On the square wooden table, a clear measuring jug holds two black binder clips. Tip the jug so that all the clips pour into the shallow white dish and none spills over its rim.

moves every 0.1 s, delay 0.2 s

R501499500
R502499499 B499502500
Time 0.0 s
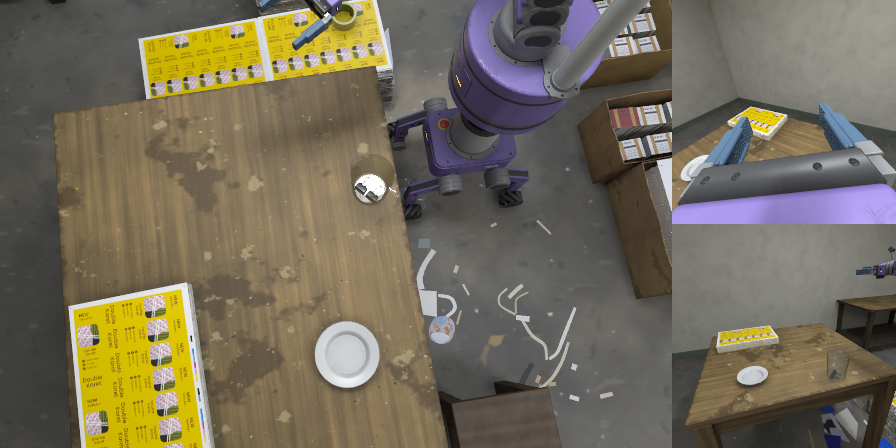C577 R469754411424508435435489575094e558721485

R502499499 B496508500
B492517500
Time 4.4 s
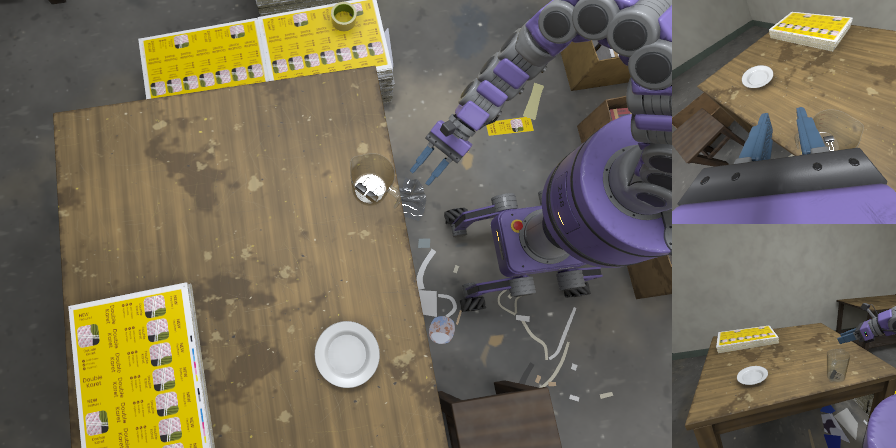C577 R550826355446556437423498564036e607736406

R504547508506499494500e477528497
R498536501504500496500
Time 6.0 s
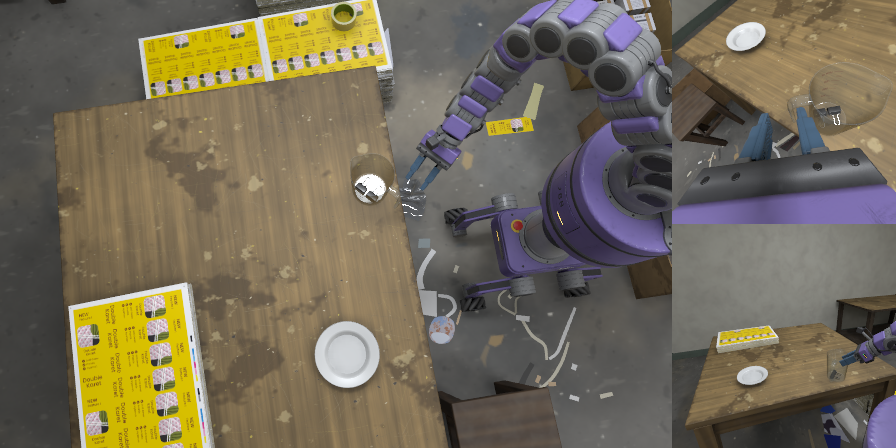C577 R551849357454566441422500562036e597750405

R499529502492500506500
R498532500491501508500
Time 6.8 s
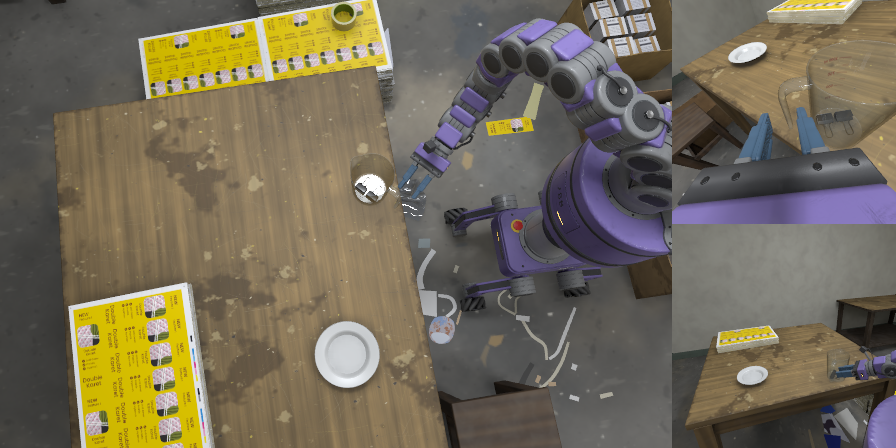C577 R546868354444544430422501562036e592783409

R493506489
R495504492
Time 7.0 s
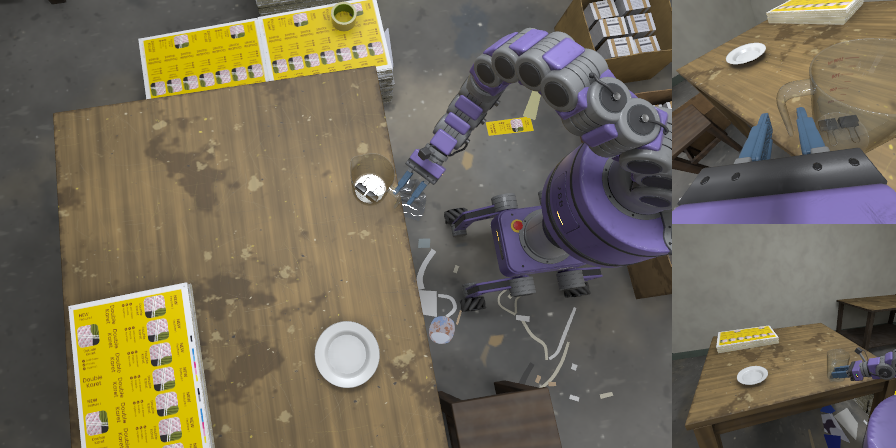C577 R543869350444544430422500563036e590785405

R497500496
hold
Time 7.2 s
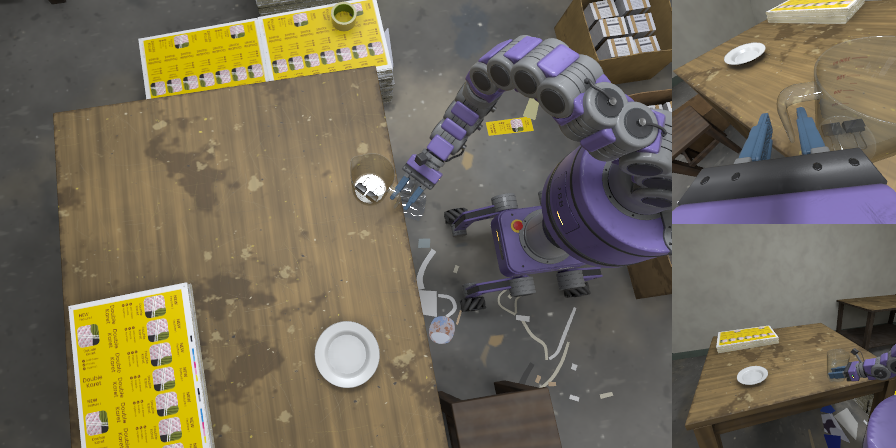C577 R542871348444544430422500563036e588786403

R501498499
R501499499500500500464
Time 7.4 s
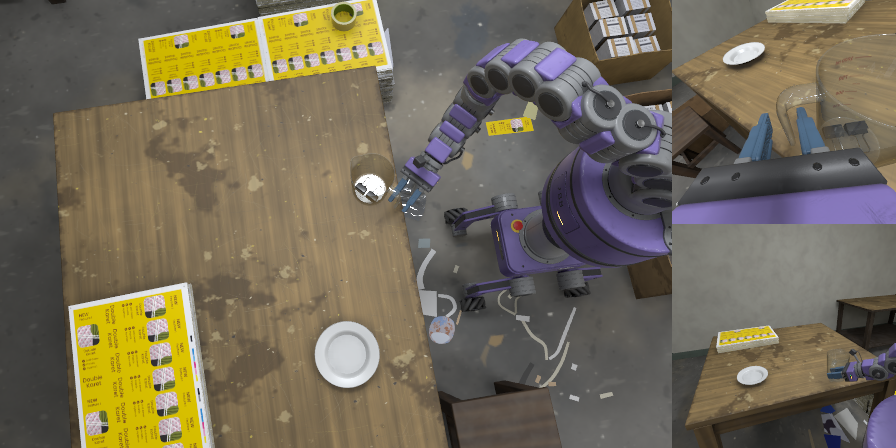C577 R541871347444544430422500563036e588786403

hold
hold
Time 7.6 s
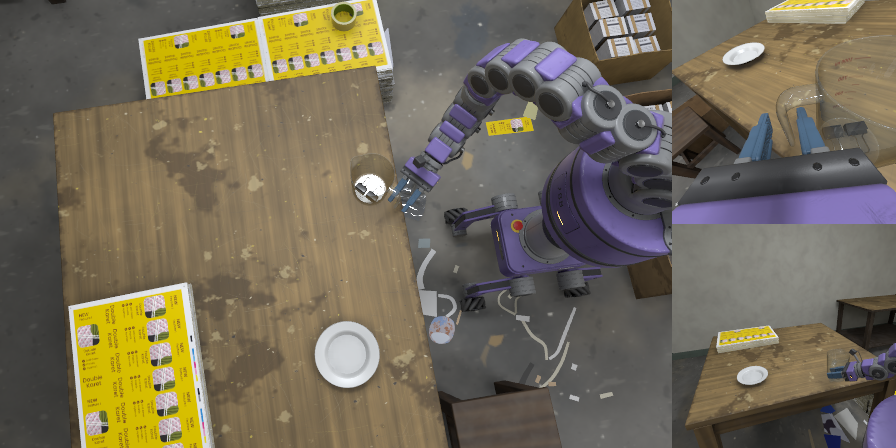C577 R541871347444544430422500563036e588786403

hold
hold
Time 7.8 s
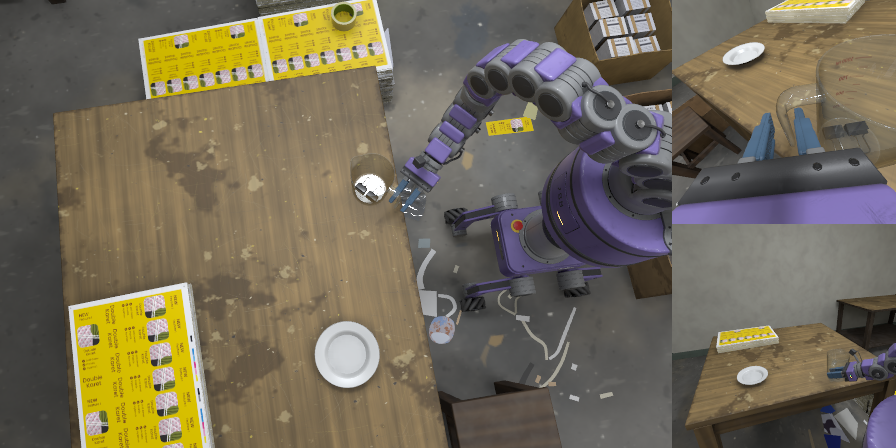C577 R541871347444544430422500563021e588786403

hold
hold
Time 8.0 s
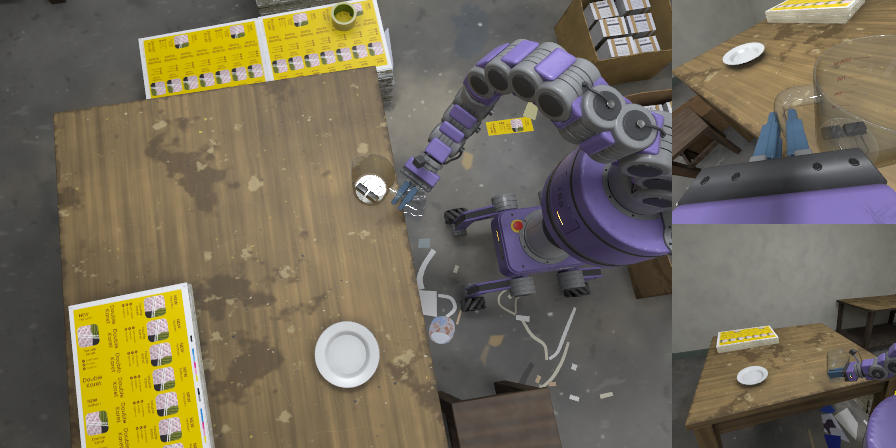C577 R541871347444544430422500563013e588786403

hold
R501495499501500502500
R501491497503500504500
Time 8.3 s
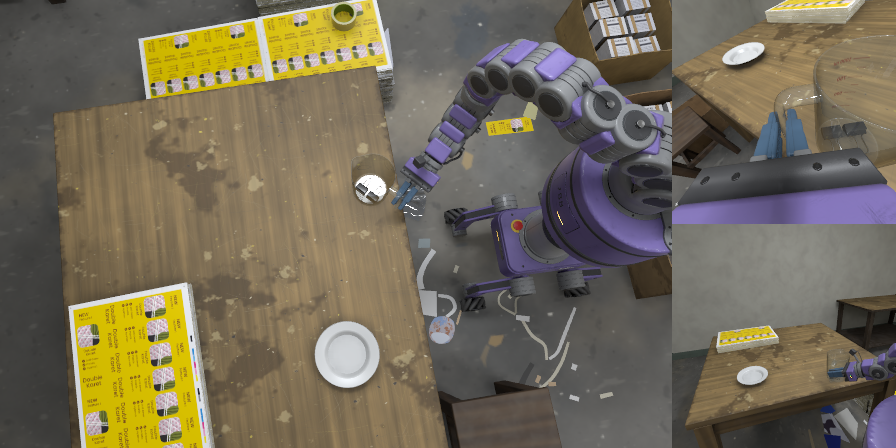C577 R541871347444544430422500563012e588786403

R501485490504500505500
R502480481503500504500
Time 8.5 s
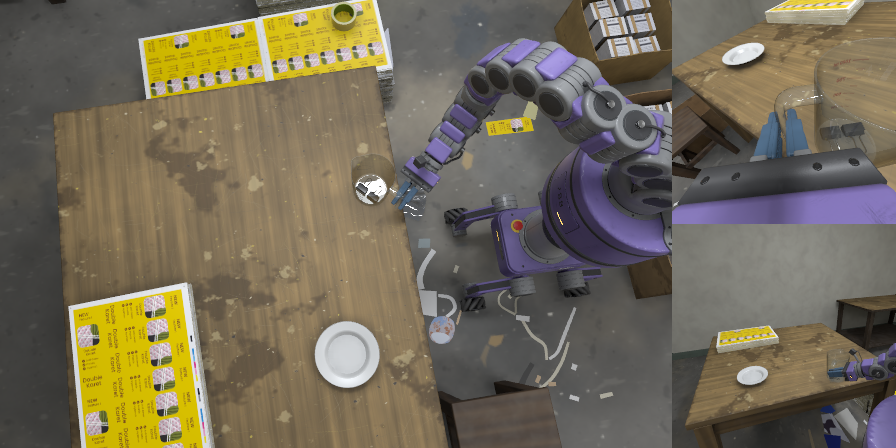C577 R541870347442544431422497563012e589785403

R503477468
R503476457
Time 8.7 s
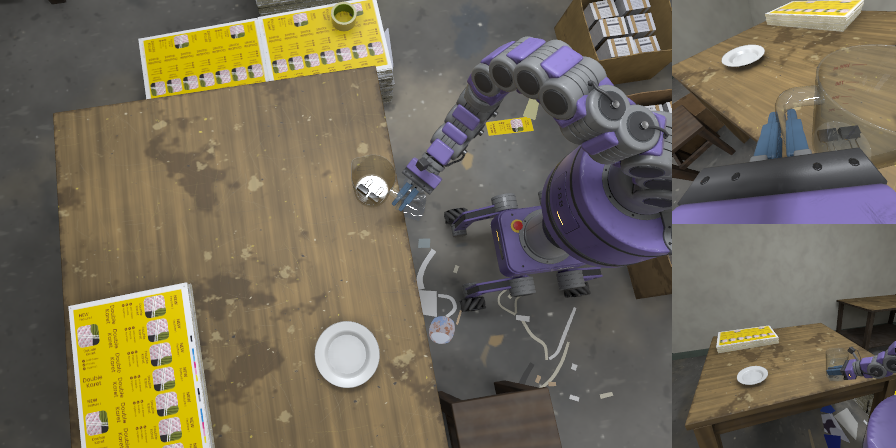C577 R541866343441544432423493563012e591782401

R504480449e498490472
R505485447e497495469
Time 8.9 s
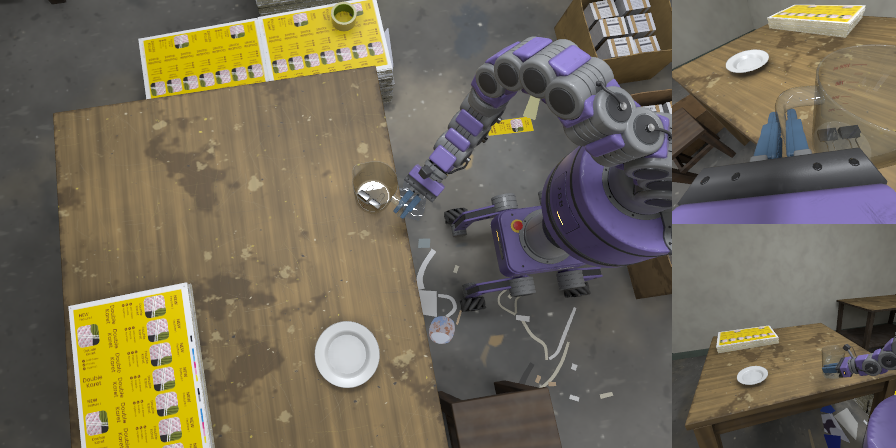C577 R541861334441544433423493563012e591778397

R504486447498500499500e494496467
R504485447496500496500
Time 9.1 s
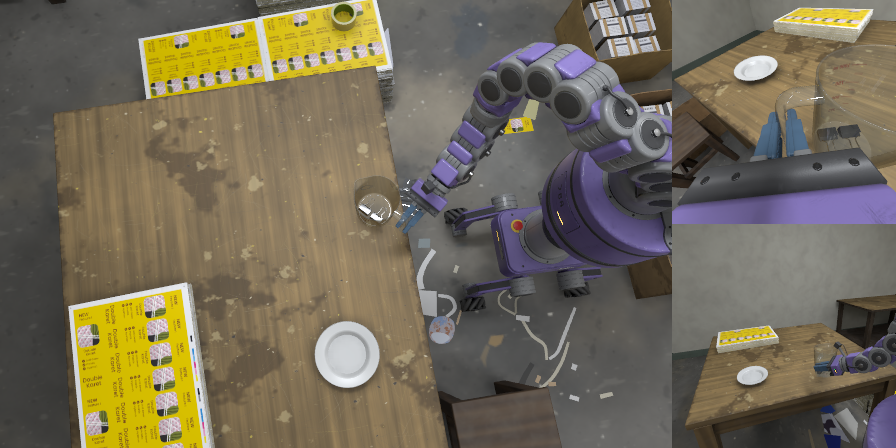C577 R542858323441544432423493563012e591777390

R505484447494500493500
R504482448491500490500
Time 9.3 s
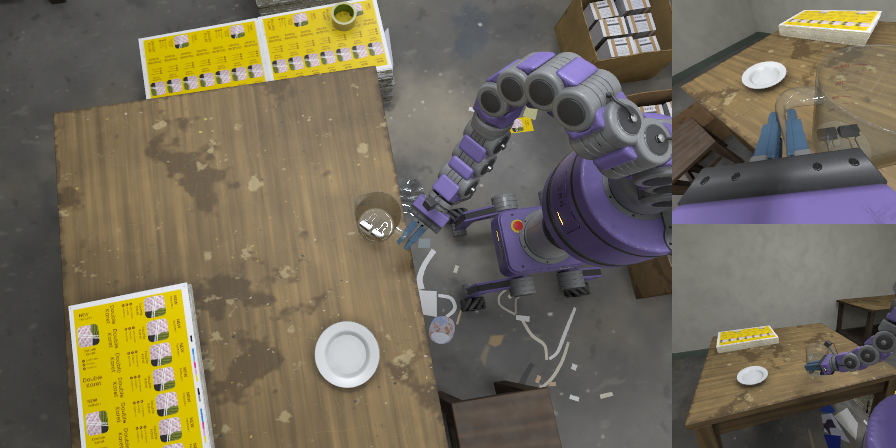C577 R543855311442544431423498563012e590776383

R502481448489500488500
R501480447489500488500
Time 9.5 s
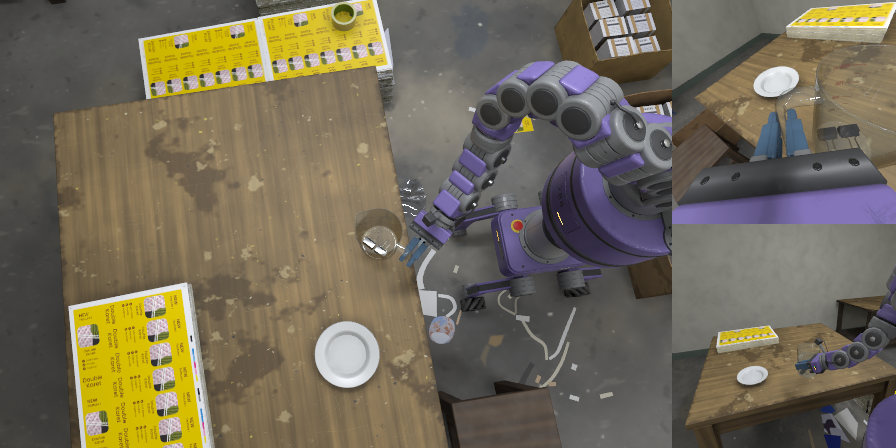C577 R544852300446544428423508563012e587773375

R501481447489500488500
R501483447489500487500
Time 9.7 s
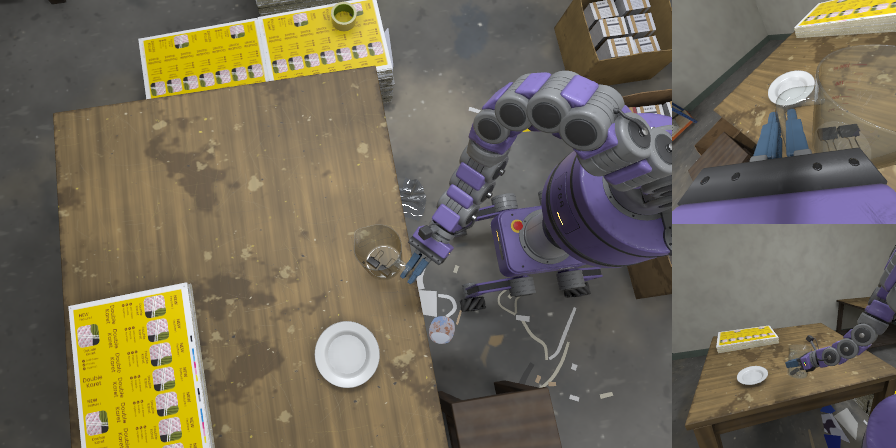C577 R544848289450543425424521562012e584770365

R501485449488500486500
R501486449488500486500
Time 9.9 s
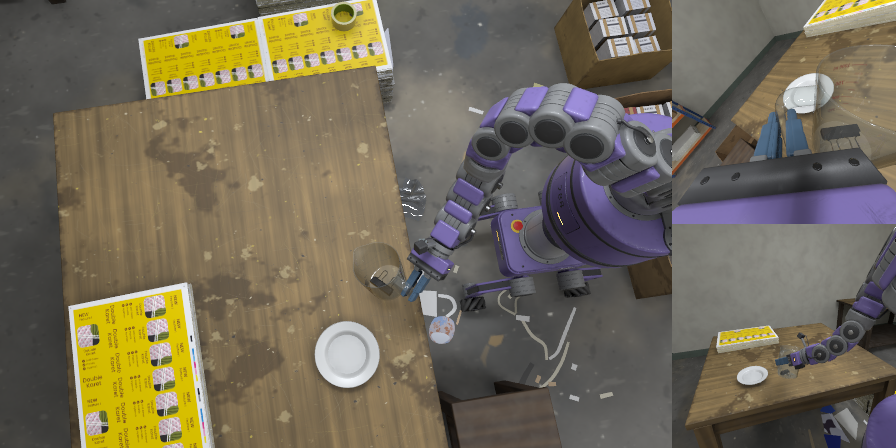C577 R543845277455542421427534560012e581766355

R499486450488500487500
R498487451488501487500
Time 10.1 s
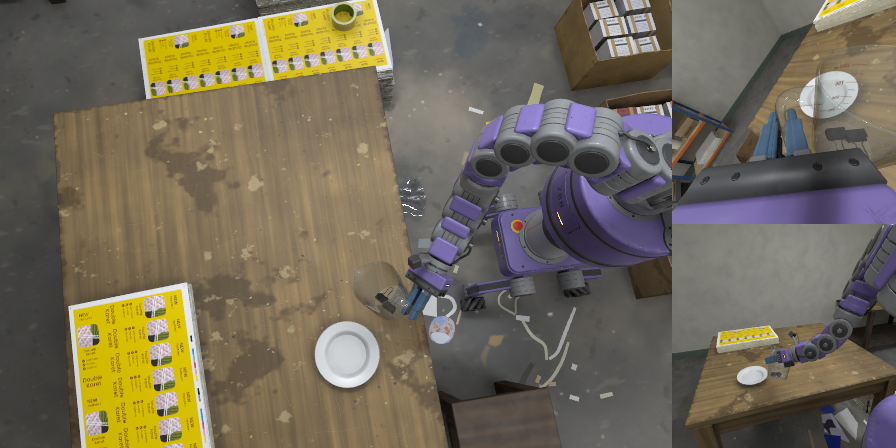C577 R543842266460539417432547556012e578765344

R498490451488501486500
R498491452488501486500
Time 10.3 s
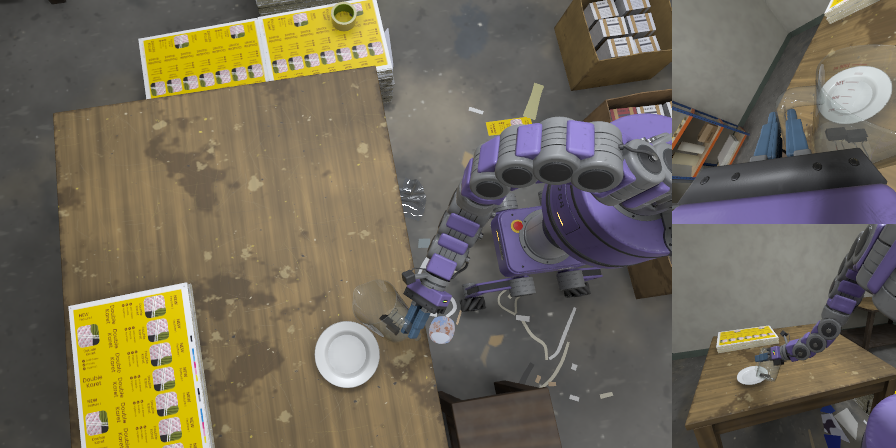C577 R542840254463535414437559551012e577764334

R496491453488501486500
R496493455489501486500
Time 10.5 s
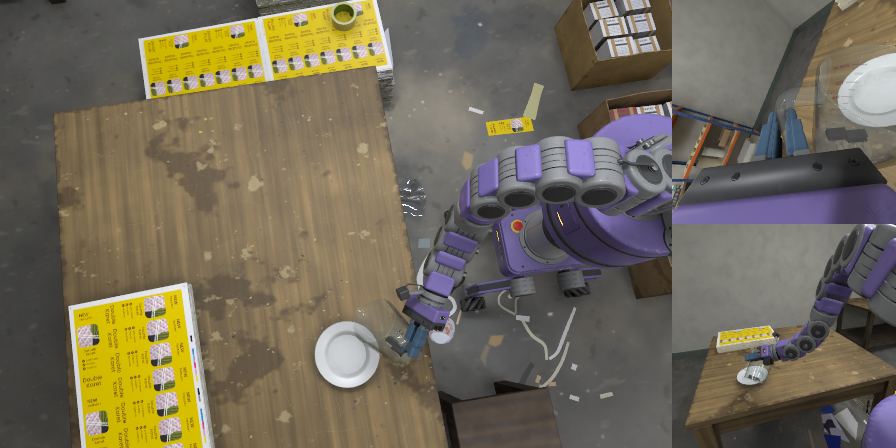C577 R542838243467531411444570545012e576765323

R494496458489501487500
R496498461489501488500
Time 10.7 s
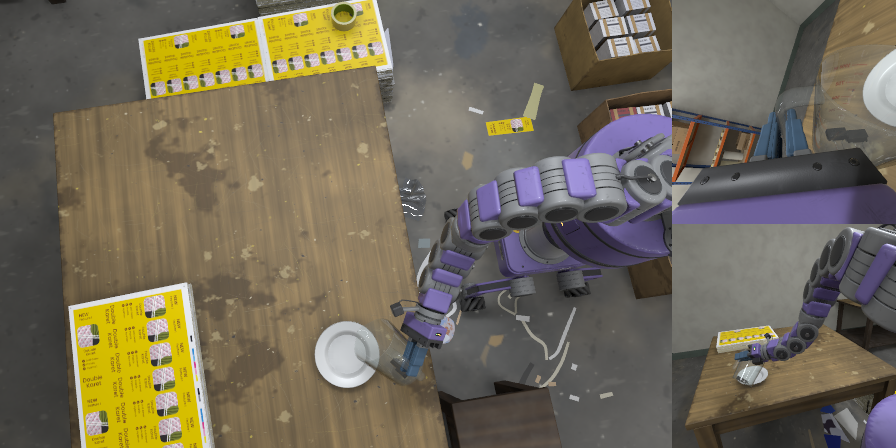C577 R540837233470527409452579539012e576766313

R496499469491501490500
R498501478494501492500
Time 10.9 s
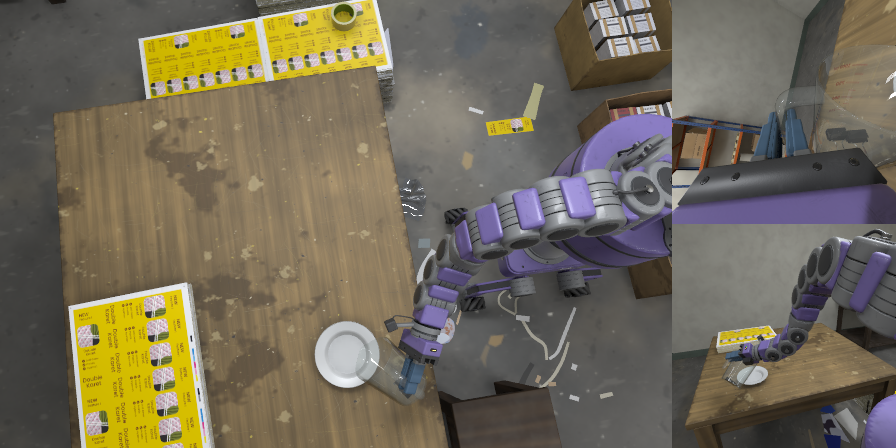C577 R539837224472522407460586532012e576770305

R498499490
R500497499499501499500
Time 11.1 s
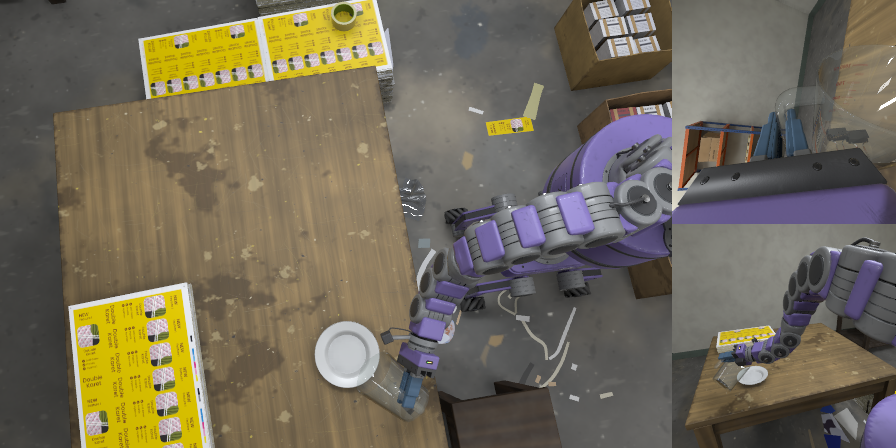C577 R539838218474520406466590528012e576773300

hold
hold
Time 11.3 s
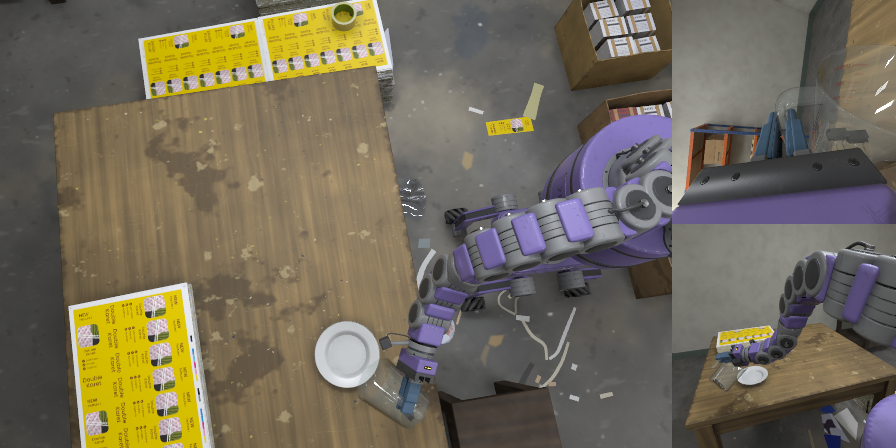C577 R539837217473520406467590528012e577773299

R500498502
hold
R500498503
